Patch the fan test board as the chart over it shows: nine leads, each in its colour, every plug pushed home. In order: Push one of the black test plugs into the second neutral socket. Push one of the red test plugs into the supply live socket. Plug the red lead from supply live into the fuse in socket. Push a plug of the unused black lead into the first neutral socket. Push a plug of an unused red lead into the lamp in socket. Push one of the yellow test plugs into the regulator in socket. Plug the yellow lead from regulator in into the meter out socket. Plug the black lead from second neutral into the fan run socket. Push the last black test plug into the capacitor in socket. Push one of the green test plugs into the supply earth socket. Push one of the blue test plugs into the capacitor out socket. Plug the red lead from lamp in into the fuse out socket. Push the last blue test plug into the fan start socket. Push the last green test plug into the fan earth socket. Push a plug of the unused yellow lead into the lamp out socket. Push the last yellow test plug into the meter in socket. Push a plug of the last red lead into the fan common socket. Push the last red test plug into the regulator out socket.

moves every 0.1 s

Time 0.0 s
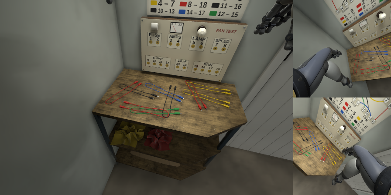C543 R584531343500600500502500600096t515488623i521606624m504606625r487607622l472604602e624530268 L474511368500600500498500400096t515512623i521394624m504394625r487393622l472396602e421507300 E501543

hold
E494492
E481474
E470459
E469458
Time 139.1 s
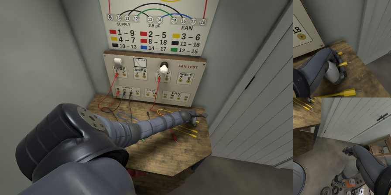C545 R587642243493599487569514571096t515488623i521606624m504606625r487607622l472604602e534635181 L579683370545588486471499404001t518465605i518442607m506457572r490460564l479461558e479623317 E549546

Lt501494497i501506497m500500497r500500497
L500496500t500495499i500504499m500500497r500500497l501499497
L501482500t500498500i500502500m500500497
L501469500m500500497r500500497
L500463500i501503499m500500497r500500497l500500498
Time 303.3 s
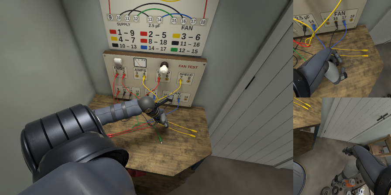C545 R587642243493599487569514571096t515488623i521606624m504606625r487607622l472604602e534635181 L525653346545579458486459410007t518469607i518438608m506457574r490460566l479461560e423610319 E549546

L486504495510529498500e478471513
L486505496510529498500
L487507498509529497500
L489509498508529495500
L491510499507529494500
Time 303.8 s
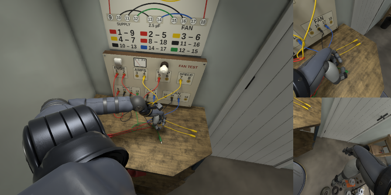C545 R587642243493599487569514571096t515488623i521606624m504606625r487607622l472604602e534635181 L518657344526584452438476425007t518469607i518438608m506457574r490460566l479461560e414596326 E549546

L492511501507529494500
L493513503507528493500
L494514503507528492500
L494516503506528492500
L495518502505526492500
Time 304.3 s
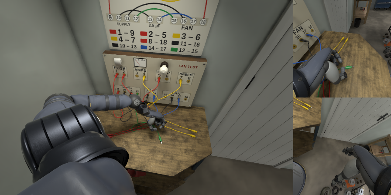C545 R587642243493599487569514571096t515488623i521606624m504606625r487607622l472604602e534635181 L513665345512587453407493463007t518469607i518438608m506457574r490460566l479461560e416593330 E549546

L496521501503521494500
L498522501503515496500
L499517500502509497500
L499509499501505499500
hold
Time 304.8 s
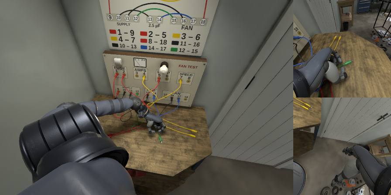C545 R587642243493599487569514571096t515488623i521606624m504606625r487607622l472604602e534635181 L512673346508588453401500483007t518469607i518438608m506457574r490460566l479461560e422602327 E549546

hold
hold
L507508493500496499500
L513517486500494499500
L513520486500494500500
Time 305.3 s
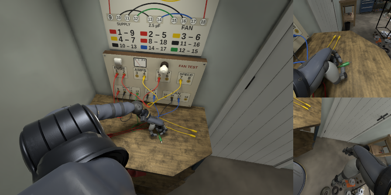C545 R587642243493599487569514571096t515488623i521606624m504606625r487607622l472604602e534635181 L516678342511588454403500478007t518469607i518438608m506457574r490460566l479461560e423605325 E549546

L508517492501496500500
L504514496
L501512498
L500507500
hold
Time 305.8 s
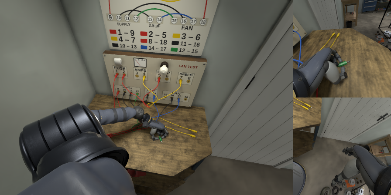C545 R587642243493599487569514571096t515488623i521606624m504606625r487607622l472604602e534635181 L517683341512588455403500475007t518469606i518438608m506457574r490460566l479461560e425609323 E549546

hold
Lt499499500
Lt499496500i500504500
L500501500500498500500t499495500i500505500
L501500501500497500500
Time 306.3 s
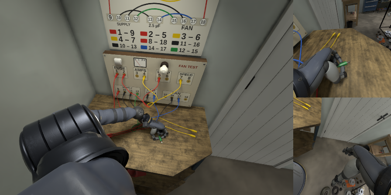C545 R587642243493599487569514571096t515488623i521606624m504606625r487607622l472604602e534635181 L518683341513588455404501473003t518466606i518441608m506457574r490460566l479461560e425609323 E549546

Lt499500500i500501500
L500501500500499500500t500499498i501502498m500500499r500500499l500499499
L500502500t500496497i501506497m500500497r500500497l500500498
Lt500494497i501507497l501500497
Lt500494498m500500497r500500497l501500497
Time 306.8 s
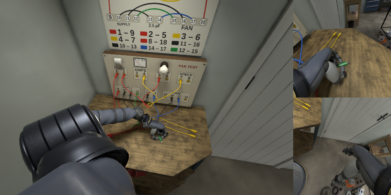C545 R587642243493599487569514571096t515488623i521606624m504606625r487607622l472604602e534635181 L518683341513588455404501472001t518466605i519443607m507457571r490460564l479461557e425609323 E549546

L500498500t500493497i501506497m500500497r500500497
L500486500i501507497m500500497r500500497l501500497
L500472500t501494497i501506497m500500497r500500497l500500498
L499465500t501497499i501503499m500500497r500500497l500500498
L500465500499499500500t500498499m500500497r500499497l500499498
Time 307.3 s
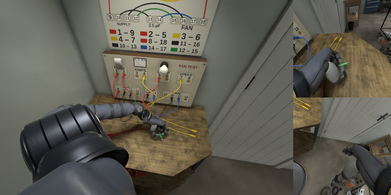C545 R587642243493599487569514571096t515488623i521606624m504606625r487607622l472604602e534635181 L518672341514589455404501472001t518465606i519442607m507456567r490460559l479461554e421603325 E549546

L500468501499497500500m500500497
L500473502499494501500m500499498l500499499
L501480505499490502500r499498499l500499499
L501485507499487502500
L501491509498483502500
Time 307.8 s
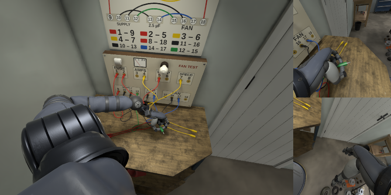C545 R587642243493599487569514571096t515488623i521606624m504606625r487607622l472604602e534635181 L518660343519588457410497456002t517466606i519442608m507456564r490458557l479459552e416594329 E549546

L501497510497478502500
L501503511497475503500
L502506512497473504500e499521481
L503507514497471504500
L502507514496470503500t501497499
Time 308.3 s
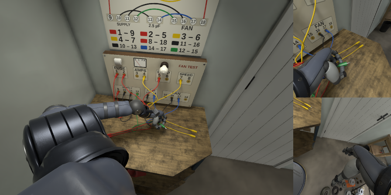C545 R587642243493599487569514571096t515488623i521606624m504606625r487607622l472604602e534635181 L520662350533587464441489420002t517466606i519442608m507456564r490458557l479459552e414600322 E549546

L502506514496470502500t501496498i500504497m500500499r500499499l500499500
L502505514496470502500t501495498i500505497
L502503514496470502500t501494497i501506497l500499499
L502501514495471502500t501493497
L503499514495471501500t501492497i501507497m500499499
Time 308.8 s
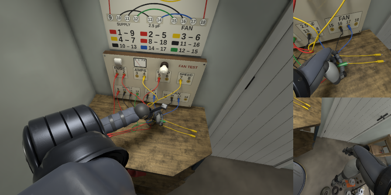C545 R587642243493599487569514571096t515488623i521606624m504606625r487607622l472604602e534635181 L521664358547586478491480402001t518465606i519443607m507456563r490457556l478458551e423618307 E549546

L503497515496471500500i501508496
L503496515496471500500t501492496
L503495514495471500500t501493497i501507497e533518491
L503495514495471499500t501492496i501508496e534516493
L503496515496471498500e536514494
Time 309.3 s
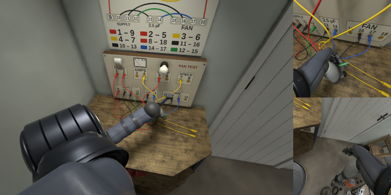C545 R587642243493599487569514571096t515488623i521606624m504606625r487607622l472604602e534635181 L523661367554584499542472414001t517465606i518443608m507455563r490457556l478458551e440628300 E549546

L504496515496471498500t501493497i501507497r500500499e538511495
L504495514496471498500i501506497e539508497
L504495514497471497500t501496499i501504499e538506499
L504495514497471497500i501504498m500500501e538503500
L504496515497473497500m500501501r500500501l500501501e534500506
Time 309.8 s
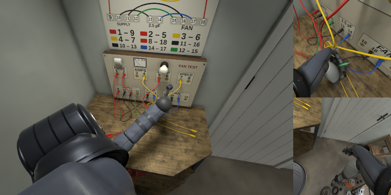C545 R587642243493599487569514571096t515488623i521606624m504606625r487607622l472604602e534635181 L525659376553582523578463449002t517465606i519443608m507455563r490457556l478458551e460633298 E549546

L504497516498475496500t501495498e525496514
L504499517498478497500e521495516
L504499518498481498500m500500501l501500501e519493517
L504501519499484498500e519492515
L504503521500488498500e517492513
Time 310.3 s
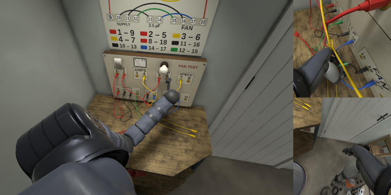C545 R587642243493599487569514571096t515488623i521606624m504606625r487607622l472604602e534635181 L527659386546580538589458481002t517465606i519443608m507455564r490457557l478459552e472630306 E549546

L504505521500493499500
L503505520
L502503514
L501501507
hold
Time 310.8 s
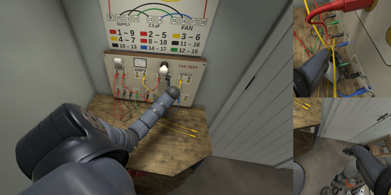C545 R587642243493599487569514571096t515488623i521606624m504606625r487607622l472604602e534635180 L528660393545580540589458484002t517465606i519443608m507455564r490457557l478459552e477627311 E549546

hold
hold
hold
L500500503499499500500i501505497
L500499506499498500500t501493497i501507497m500500499
L500498507l500500499
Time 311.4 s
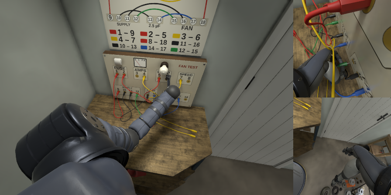C545 R587642243493599487569514571096t515488623i521606624m504606625r487607622l472604602e534635181 L528660394544580540590458486001t517465606i519443608m507455564r490457557l478459552e478626312 E549546

L500499505r500500499
L500500504m500500499
L500500503i501507496
L501499503r500499499
L501498502
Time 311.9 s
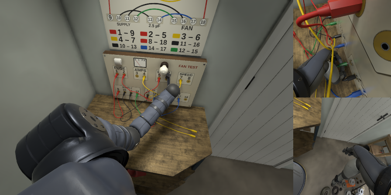C545 R587642243493599487569514571096t515488623i521606624m504606625r487607622l472604602e534635181 L528660397544580540590458486001t517465606i518443608m507455563r490457556l478459551e479625313 E549546

L501498502
L501498503
L501498504501499499500
L501499504502499499500t502492496i502508496l500499500
L502500503502499500500t502490495i502509495
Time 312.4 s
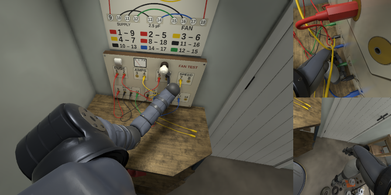C545 R587642243493599487569514571096t515488623i521606624m504606625r487607622l472604602e534635181 L529659398544579542589457487001t517465606i518443608m507455563r490457556l478459551e480625314 E549546

L502500503t502489494i502511494
L501500502501500500500t502488494i502512493
Lt502486493i502513492
Li503514492
hold
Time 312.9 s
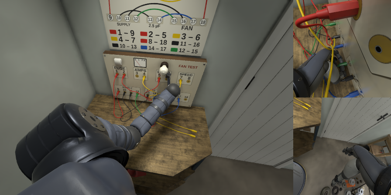C545 R587642243493599487569514571096t515488623i521606624m504606625r487607622l472604602e534635181 L529660398544579543590458487001t517464606i521443608m507455563r490457556l478458551e480625314 E549546

L502499502t502486492
hold
hold
L501500504501500500500t503483490i503516489
L502500507503499499500t504477485i505521484
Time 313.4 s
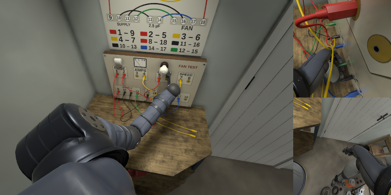C545 R587642243493599487569514571096t515488623i521606624m504606625r487607622l472604602e534635181 L529659399544579543590458486000t516464606i518443608m507455563r490457556l478458551e480625314 E549546

L502499509504498499500i505522484
L502499511504498499500t505477485
L503499513504499500500
L502500513504499500500
L502499512
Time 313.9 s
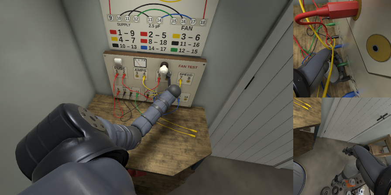C545 R587642243493599487569514571096t515488623i521606624m504606625r487607622l472604602e534635181 L529660401543576549590458487000t514464605i518443608m507455563r490457556l478458551e481625315 E549546

L502499512502500499500
hold
hold
L501500511501500500500
hold
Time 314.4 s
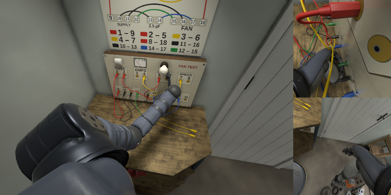C545 R587642244493599487569514571096t515488623i521606624m504606625r487607622l472604602e534635182 L530660402543575550590457487000t514463605i518442608m507455563r490457556l478458551e481625315 E549546

L501500510
L501500506t506483490i504517488m500500502r500501502l500501501
L500500499499501499500t504495498i501505496m500501507r500502505l501502505
L497496489t504504501i500496499m500501507r500504507l501502505
L493492478t503505501i500495500m500500506r500502508e487509488
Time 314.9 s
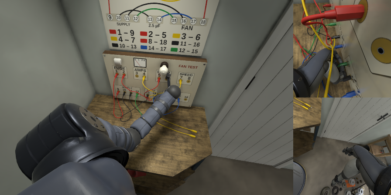C545 R587642243493599487569514571096t515488623i521606624m504606625r487607622l472604602e534635180 L528658398544575550589457487002t517465606i518441607m507456569r490460561l478460555e479626311 E549546

L490490466t501505501i499495500m499499504r500501505e483512481
L489488459t500503500m499500504r500499503l500500502e484513477
L490488456t500501500i500499500e485512473
L492490457500502501500i500501500r500500501e484510474
L503495466500512503500m500500501l500500502e481506486
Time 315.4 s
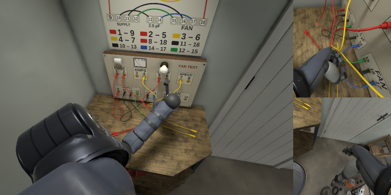C545 R587642243493599487569514571096t515488623i521606624m504606625r487607622l472604602e534635181 L524653377545575548589458484007t518469606i518437608m506456574r490460566l478460558e470632300 E549546

L514500476501523506500e477501501
L519503481502529507500e477498507
L520503482502530507500l501501501e479498506
L520503482502530507500e481497507
L521503482503531506500
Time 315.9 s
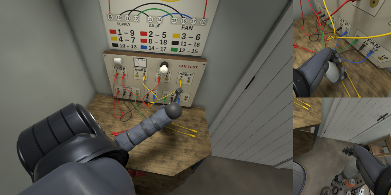C545 R587642243493599487569514571096t515488623i521606624m504606625r487607622l472604602e534635181 L533654367554580527576469443007t518469606i518437608m506457574r490460566l479461560e460632302 E549546

L521504483503531506500
L521506485504530506500
L522507488505530505500
L523508490506530504500e488492517
L523509491506530503500e490490519
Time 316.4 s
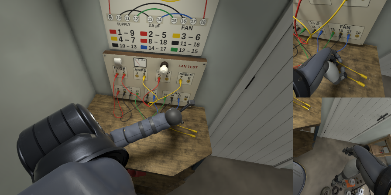C545 R587642243493599487569514571096t515488623i521606624m504606625r487607622l472604602e534635181 L546658358553585502531483406007t518469606i518437608m506457574r490460566l479461560e453628308 E549546

L524511493506529503500e492490519
L524512494506529502500
L524512495507529501500
L523514495507528500500
L522515495506527500500
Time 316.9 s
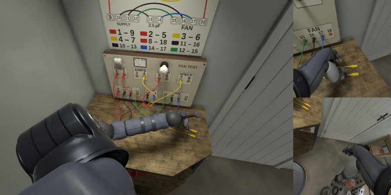C545 R587642243493599487569514571096t515488623i521606624m504606625r487607622l472604602e534635181 L558665353546587486479495402007t518469606i518437608m506457574r490460566l479461560e451623318 E549546

L518519496505521500500
L513521498504515499500
L508516498502509499500
L504508500501504500500
hold
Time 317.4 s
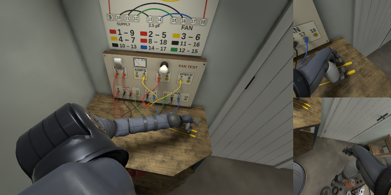C545 R587642243493599487569514571096t515488623i521606624m504606625r487607622l472604602e534635181 L563673352543588481459500409007t518469606i518437608m506457574r490460566l479461560e454621321 E549546

hold
hold
L511508500498501501500
L520516501496502501500
L520519502496502501500
L513517501498501501500
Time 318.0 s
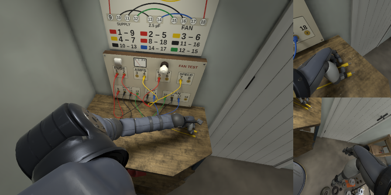C545 R587642243493599487569514571096t515488623i521606624m504606625r487607622l472604602e534635181 L569678352541588476457495410007t518469606i518437608m506457574r490460566l479461560e461622322 E549546

L506512500
L501507500
L499503501
L500502502e501498503
L502502504t499500500
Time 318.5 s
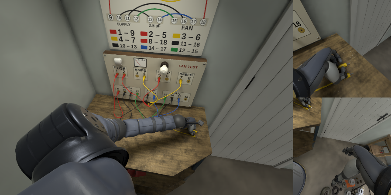C545 R587642243493599487569514571096t515488623i521606624m504606625r487607622l472604602e534635181 L571681353541588476457495410007t518469606i518437608m506457574r490460566l479461560e465622322 E549546

L502502505
L502502506
L502502505t498499500
L501502502503500499500
L499502499505500498500
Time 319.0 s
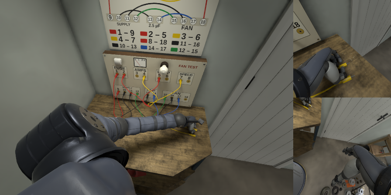C545 R587642243493599487569514571096t515488623i521606624m504606625r487607622l472604602e534635181 L572682355541588477457496410006t517468606i518437608m506457574r490460566l479461560e466621322 E549546

L498504498
L499503499
Lt501500500
Lt501501500
L500502500
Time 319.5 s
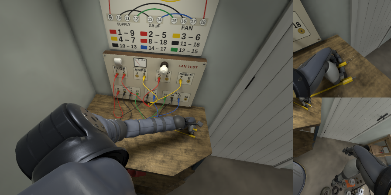C545 R587642243493599487569514571096t515488623i521606624m504606625r487607622l472604602e534635181 L572683355543588479457500410006t517468606i518437608m506457574r490460566l479461560e465622321 E549546

hold
hold
Lt500501501
L499502500500500500500
hold
